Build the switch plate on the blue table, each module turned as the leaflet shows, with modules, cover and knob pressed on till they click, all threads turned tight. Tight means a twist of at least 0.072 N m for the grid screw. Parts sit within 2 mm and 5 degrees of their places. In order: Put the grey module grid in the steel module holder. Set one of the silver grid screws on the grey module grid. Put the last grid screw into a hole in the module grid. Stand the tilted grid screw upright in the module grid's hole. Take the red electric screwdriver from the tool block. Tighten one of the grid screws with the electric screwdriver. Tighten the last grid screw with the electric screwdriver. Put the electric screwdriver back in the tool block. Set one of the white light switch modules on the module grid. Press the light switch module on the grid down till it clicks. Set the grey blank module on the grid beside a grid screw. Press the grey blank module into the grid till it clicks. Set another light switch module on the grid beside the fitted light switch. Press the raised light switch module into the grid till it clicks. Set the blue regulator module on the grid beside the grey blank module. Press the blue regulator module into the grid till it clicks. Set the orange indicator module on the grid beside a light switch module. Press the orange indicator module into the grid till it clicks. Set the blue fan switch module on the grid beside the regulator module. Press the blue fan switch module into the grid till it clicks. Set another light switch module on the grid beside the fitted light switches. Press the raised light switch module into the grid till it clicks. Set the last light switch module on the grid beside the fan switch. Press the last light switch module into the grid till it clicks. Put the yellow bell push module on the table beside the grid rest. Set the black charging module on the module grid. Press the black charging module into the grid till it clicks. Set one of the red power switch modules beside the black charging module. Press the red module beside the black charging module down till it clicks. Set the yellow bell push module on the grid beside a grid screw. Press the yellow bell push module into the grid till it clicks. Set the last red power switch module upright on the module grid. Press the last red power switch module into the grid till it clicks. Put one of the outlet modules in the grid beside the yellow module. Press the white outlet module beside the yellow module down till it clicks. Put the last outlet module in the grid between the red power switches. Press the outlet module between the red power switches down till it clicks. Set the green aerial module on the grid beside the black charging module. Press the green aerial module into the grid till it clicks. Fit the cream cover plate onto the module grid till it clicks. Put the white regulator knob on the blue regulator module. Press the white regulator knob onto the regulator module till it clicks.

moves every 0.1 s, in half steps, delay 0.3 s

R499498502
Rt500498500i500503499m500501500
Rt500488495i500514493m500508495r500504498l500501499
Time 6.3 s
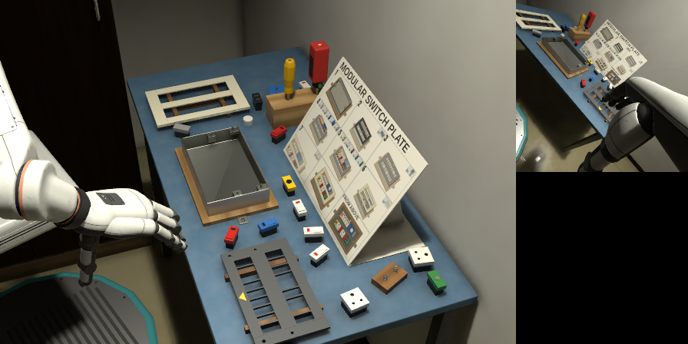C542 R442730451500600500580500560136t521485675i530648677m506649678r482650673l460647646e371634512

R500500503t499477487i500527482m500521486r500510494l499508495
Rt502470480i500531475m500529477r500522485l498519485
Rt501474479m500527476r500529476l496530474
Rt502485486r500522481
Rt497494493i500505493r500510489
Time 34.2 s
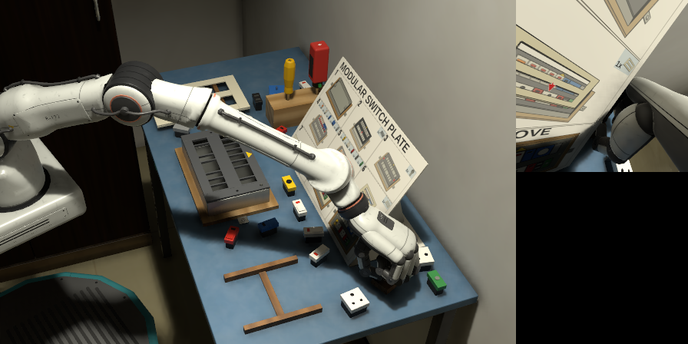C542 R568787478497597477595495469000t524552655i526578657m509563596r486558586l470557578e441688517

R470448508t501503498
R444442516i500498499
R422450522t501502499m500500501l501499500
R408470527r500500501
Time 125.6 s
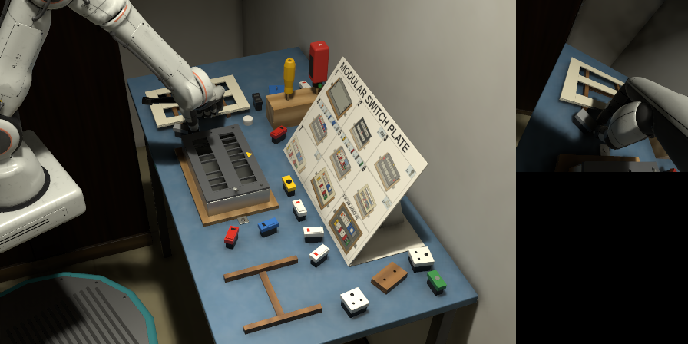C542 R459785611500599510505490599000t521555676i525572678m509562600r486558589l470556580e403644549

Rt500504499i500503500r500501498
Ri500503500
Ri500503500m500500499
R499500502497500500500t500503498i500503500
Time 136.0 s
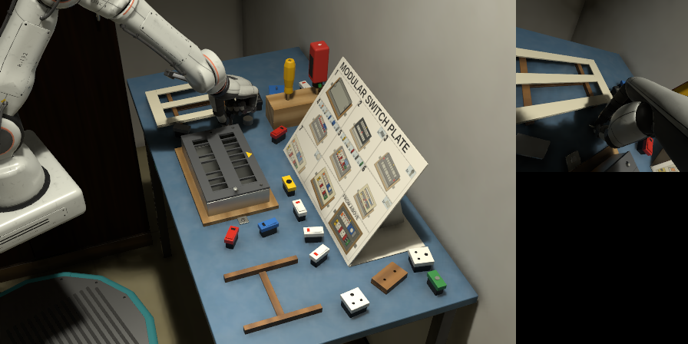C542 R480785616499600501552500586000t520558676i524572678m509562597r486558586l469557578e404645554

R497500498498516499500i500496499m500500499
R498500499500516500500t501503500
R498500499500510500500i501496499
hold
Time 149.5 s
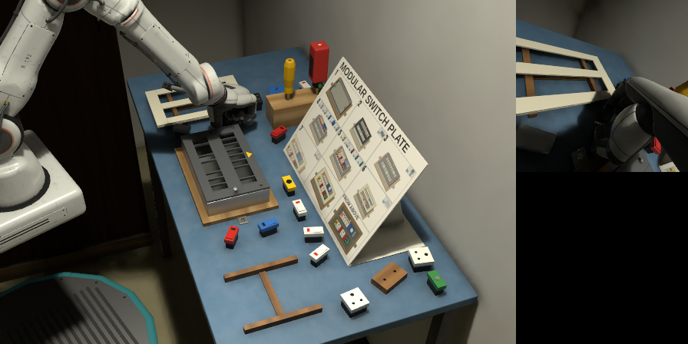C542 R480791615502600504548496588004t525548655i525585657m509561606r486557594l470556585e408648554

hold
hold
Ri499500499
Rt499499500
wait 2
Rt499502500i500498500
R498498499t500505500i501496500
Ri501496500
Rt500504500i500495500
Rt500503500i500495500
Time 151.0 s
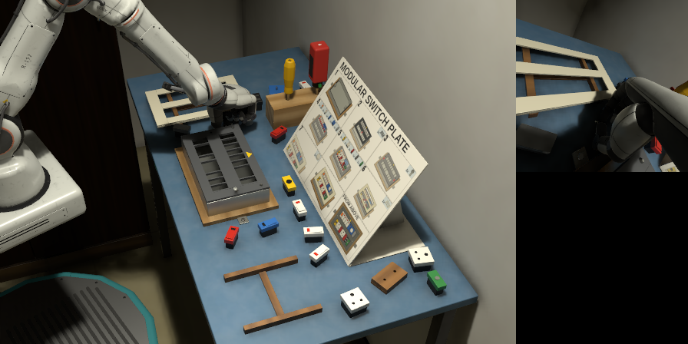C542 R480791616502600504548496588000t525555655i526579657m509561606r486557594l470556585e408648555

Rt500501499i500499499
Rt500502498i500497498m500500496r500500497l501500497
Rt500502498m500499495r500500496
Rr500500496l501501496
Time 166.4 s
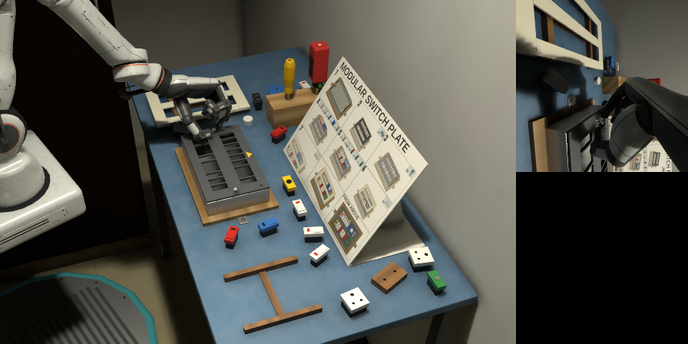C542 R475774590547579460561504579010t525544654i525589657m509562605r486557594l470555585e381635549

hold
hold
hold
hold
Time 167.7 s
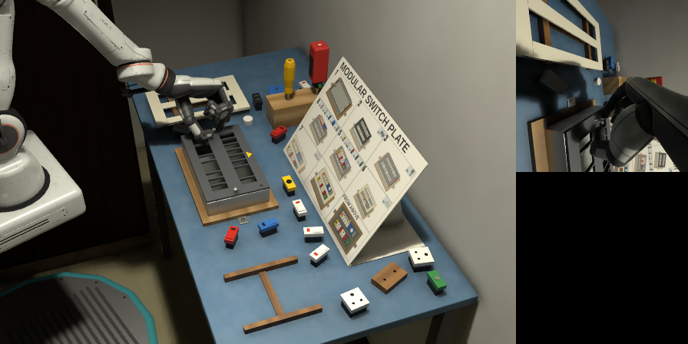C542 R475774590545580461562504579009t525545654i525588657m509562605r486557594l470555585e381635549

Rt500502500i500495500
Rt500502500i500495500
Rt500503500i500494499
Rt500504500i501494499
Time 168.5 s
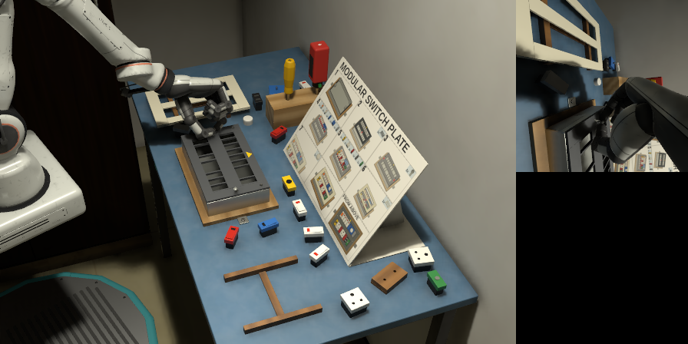C542 R475774590545580461562504579000t524552655i526578657m509562605r486557594l470555585e380635549

R497498500492498484500m500500495r500500496l501501496
R494498501486498478500i500497499m500500496r500500496l501501496
R494498501484498474500m500500496r500500496
R493500503483498473500m500500496r500501496l500501497
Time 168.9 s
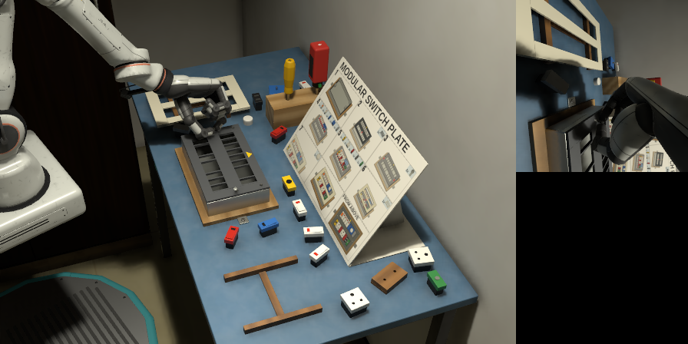C542 R475773590550576459561502579000t525552654i527578657m509562600r486557590l470556581e381635551

R493500503483498473500
R493500503484498471500
R493500503484498471500m500501499r499502499
R493500503484498474500
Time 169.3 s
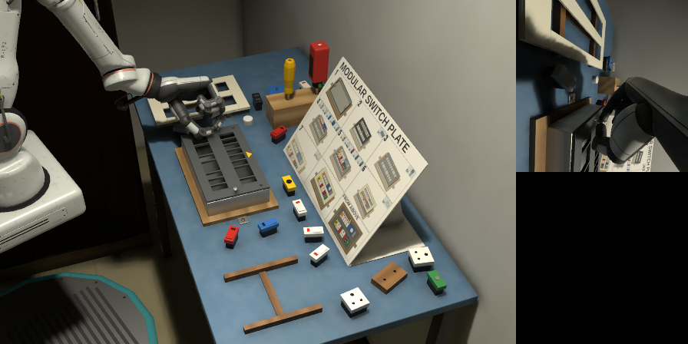C542 R474772590564560452560500580000t525552655i526578657m509562595r486558585l470557577e383638558

R494500501485498477500
R497500500487498481500
R498502499491500486500
R498500499494500491500
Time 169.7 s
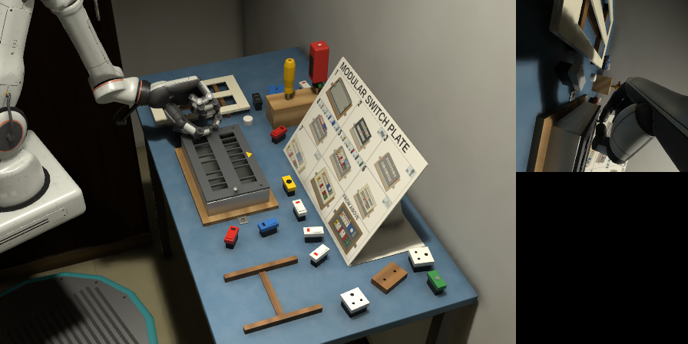C542 R473771591575541447559497581000t525552655i526578657m509563594r486559584l470557576e388643570

R498500499498500496500
hold
hold
hold
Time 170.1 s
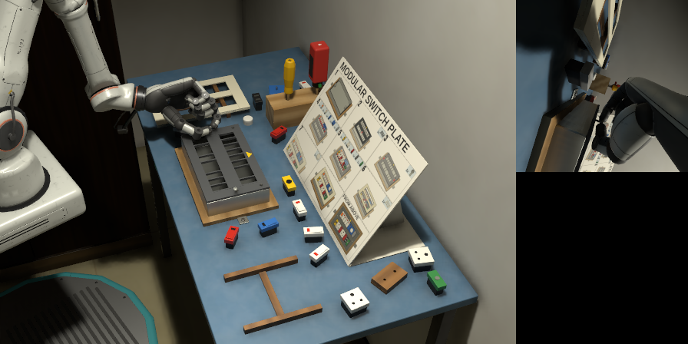C542 R473771591578533446558497581000t525552655i526578657m509563594r486559584l470557576e389647574

R500500497
R500502497
R501502498
R501502498
R500502497
hold
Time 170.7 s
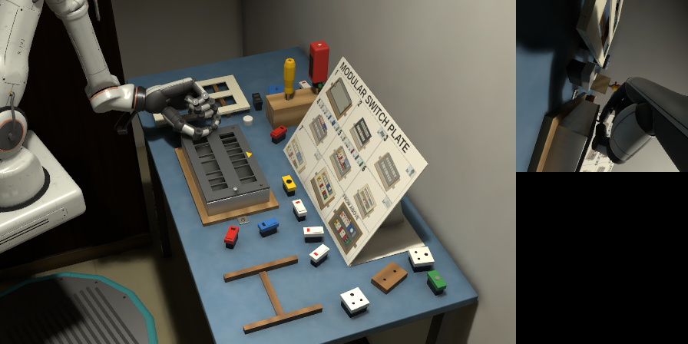C542 R473772591578533446558497581000t525552655i526578657m509563594r486559584l470557576e390647575

hold
hold
hold
Rt500502499i500498499
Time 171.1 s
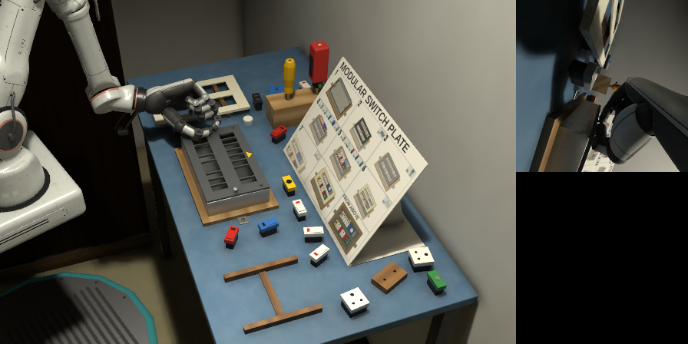C542 R473772591578533446558497581000t525552655i526578657m509563594r486559584l470557576e390647575

Rt500501500i500499500
Rt500499500i500501500
Rt500498500i500501500
Rt500498500i500502500
Rt500497500i500503500
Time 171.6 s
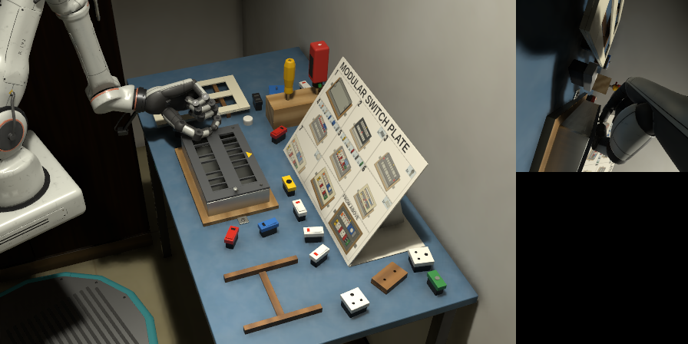C542 R473772591578533446558497581000t525552655i526579657m509563594r486559584l470557576e390647575

Rt500495500i499507500m500500502r500499501l500500501
Rt500494500i499508500m500500503r500498504l500498503
Rt500496500r500497505l501497504
Rm500500503r500498505l501498504
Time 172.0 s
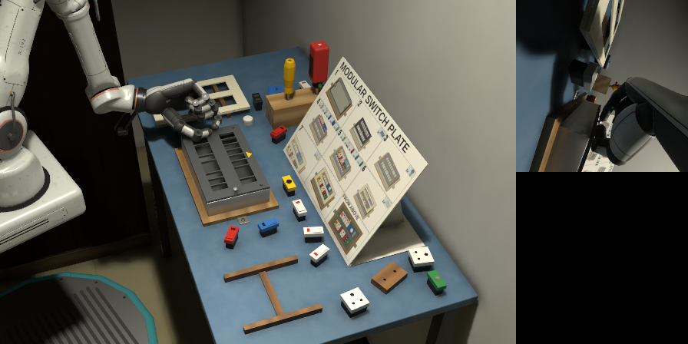C542 R473772591578533446558497581003t525548655i526583657m509563594r486559584l469557577e390647575

Ri500501499m500499507r500500503
Rm500499507r500500503l501500502
Rm500500503r500500503l501500502
Rm499500503r500500503
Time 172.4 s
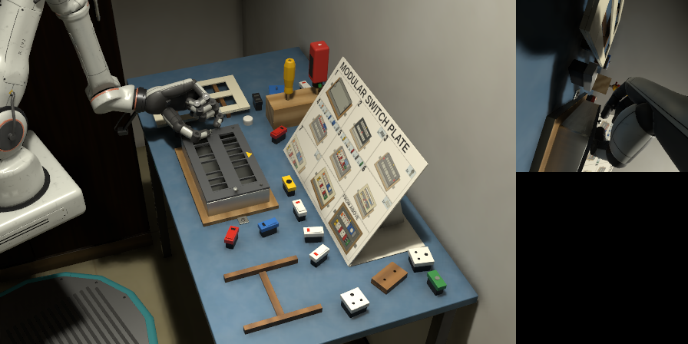C542 R473772591578533446558497581010t524544655i525589657m509562599r486556590l470555581e390647575

Rr500501502l500501502
R500492497
R500484497m500500501
R500472497
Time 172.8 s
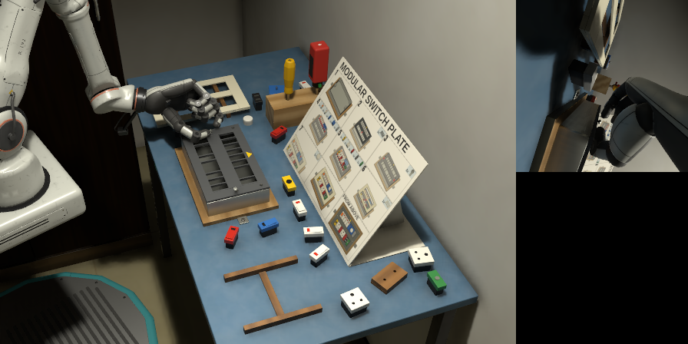C542 R473772591578533446558497581010t524544655i525589656m509562605r486557593l470555584e390647575

R501462498
R500456497
R500456493503504502500
R509458474509518509500
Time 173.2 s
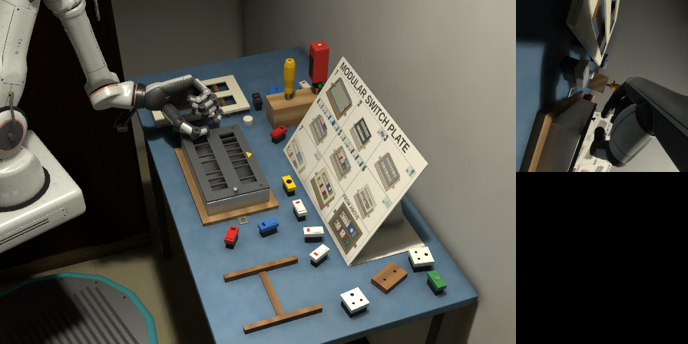C542 R474767591578533446558497581010t524544655i525589656m509561605r486557594l470555585e387644570

R516464450514536518500
R525478429525552523500
R528494414531560525500
R532502405537566524500
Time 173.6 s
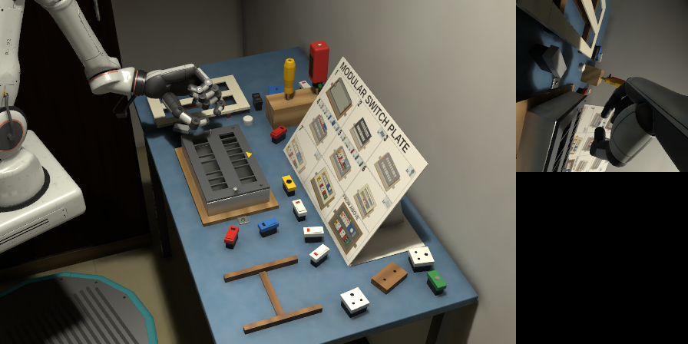C542 R475759585567541438569496572010t524544655i525589656m509561605r486557594l470555585e381637560

R532502402540566519500
R528502400541566512500
R528502397542568506500
R528504394543566499500
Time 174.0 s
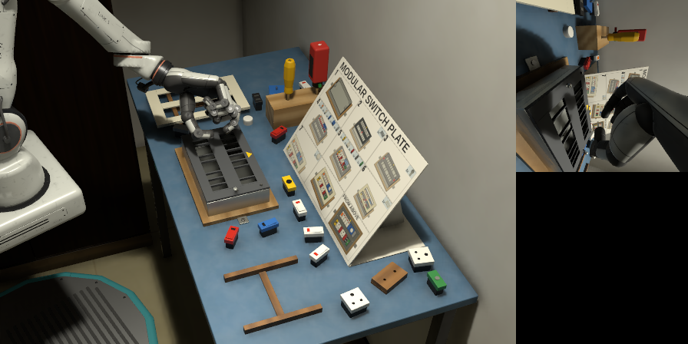C542 R479760565525567430595497531010t525544655i525589656m509561605r486557594l470555585e381635552

R526506393541566495500
R520514401536560491500
R516522417530550490500
R508532444519532491500
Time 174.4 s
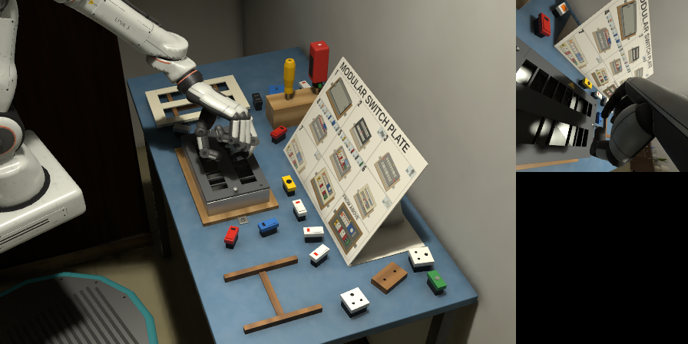C542 R483763543492588452598497480010t525544655i525589656m509561605r486557594l470555585e385635545

R503534475506514495500
R499522492
R498506499
hold
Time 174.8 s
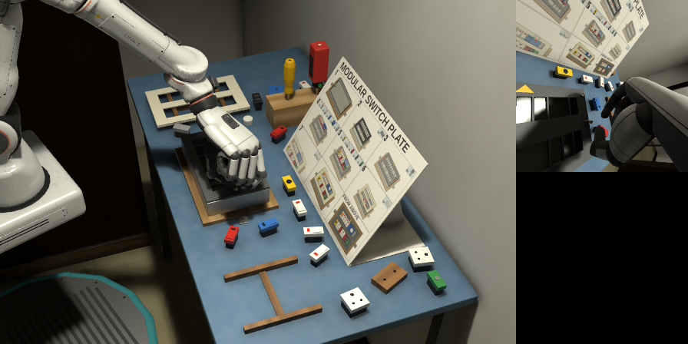C542 R486769532487595470589498455010t525544655i525589656m509561605r486557594l470555585e390636542

R498500499
hold
hold
R500506503
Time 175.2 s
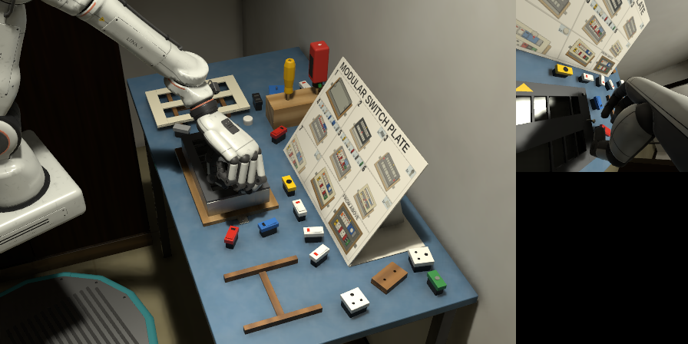C542 R486770532487594469589497455010t525544655i525589656m509561605r486557594l470555585e391637542

R503512507
R503516510
R504514508
R503510507
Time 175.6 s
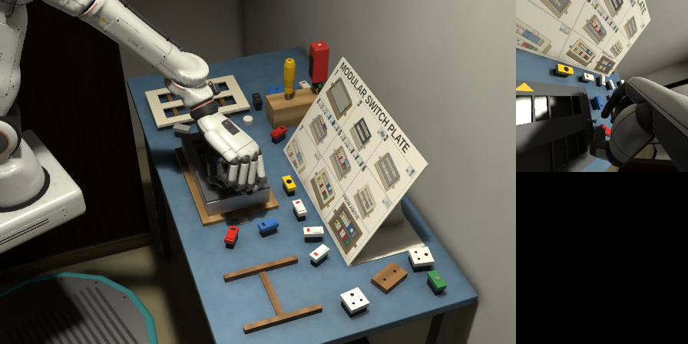C542 R486772533487594469589497455010t525544655i525589656m509561605r486557594l470555585e392637542

R500506503
hold
hold
hold
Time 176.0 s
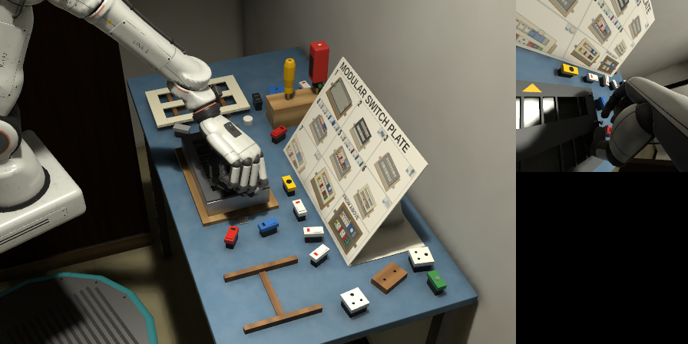C542 R487774534487594469589497455010t525544655i525589656m509561605r486557594l470555585e395638544

hold
R499498502t500503500i500498500
Rt500505500i500495500
hold
Rt500503500i500495500
Rt500502500i501495500
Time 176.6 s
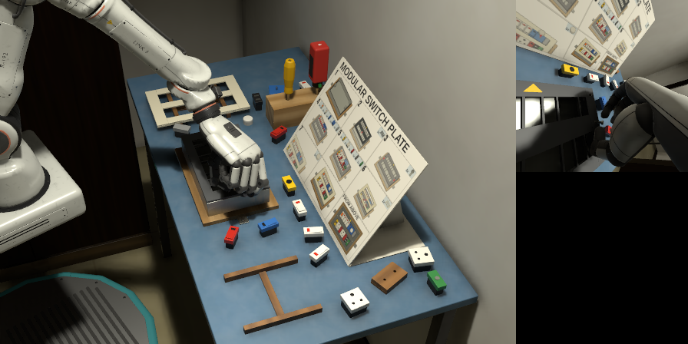C542 R487774534487594469589497455007t525546655i525588657m509561605r486557594l470555585e394638544

Rt500502500i501495500
Rt500503500i501495500
Rt500504500i500495500
Rt500504500i500495500
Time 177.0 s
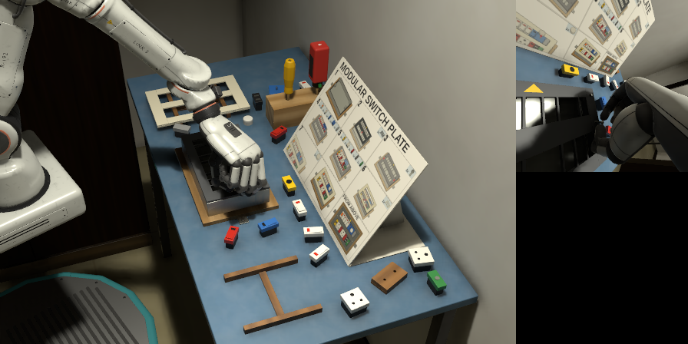C542 R487774534487594469589497455001t525550655i526582657m509561605r486557594l470555585e394638544

Rt500500499i500499499
Rt500502498i500497498m500500497r500500497l500500498
R500498500493500503500m500499495r500500496l501500496
R500498503485500507500t500503499r500500496l501501496
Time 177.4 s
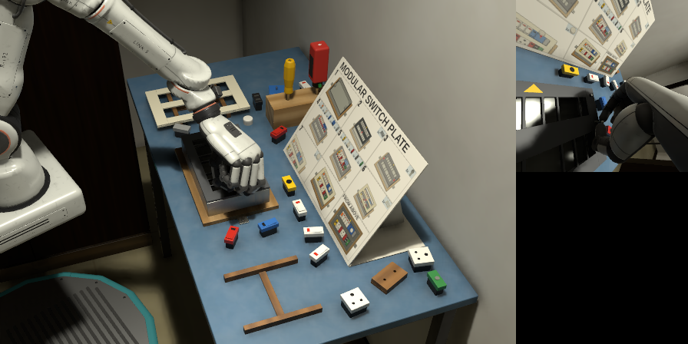C542 R487774534487594469589497455000t524552655i526579658m509561605r486557594l470555585e394638544

R502498504480500510500m500500495r500500496l501501496
R502498504475500514500m500500496r500500496l501501497
R503498507469500515500i501497499m500500496r500500496l500501497
R503498507468500516500m500501497r500501497l500501497
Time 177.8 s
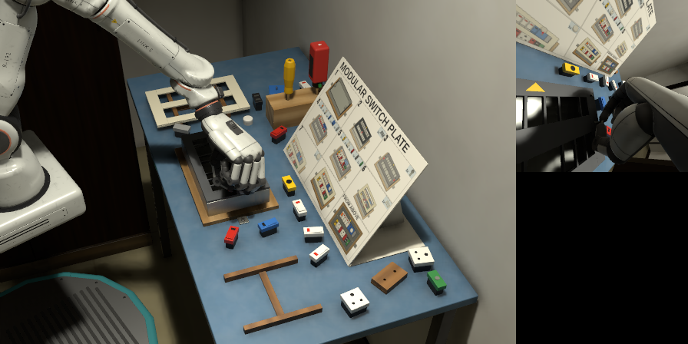C542 R487774534483590461589497455000t524552654i526578657m509561600r486557589l470556580e398640546

R501500506468500516500
R501500506469500515500m500501498r499502498
R501500506473500513500
R501500506479500509500
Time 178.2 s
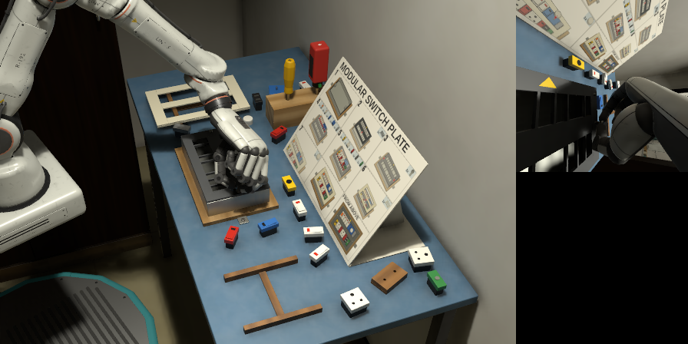C542 R487773535473577442590498456000t524552655i527578657m509562596r486558585l470557576e407647554

R499500502488500506500
hold
hold
hold
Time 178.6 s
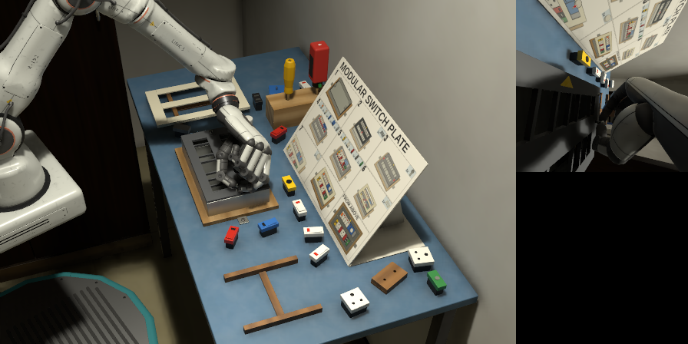C542 R487772535468565431590497456000t524552655i527578657m509562594r486559584l469558576e412653559

hold
hold
R498500499
hold
